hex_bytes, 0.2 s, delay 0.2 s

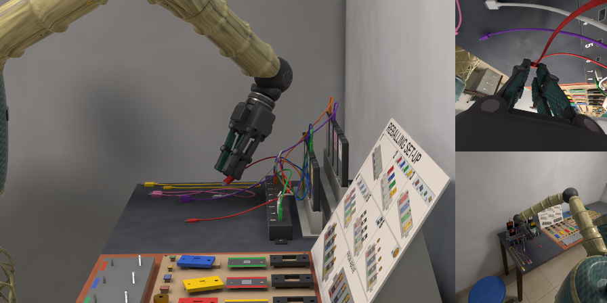R -6 421 1605, -44 81 -38, 65 0 -76, 15. Base. Camera 521, -1 23 97, 100 3 0

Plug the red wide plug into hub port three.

85E81B795882975900FFF800800800
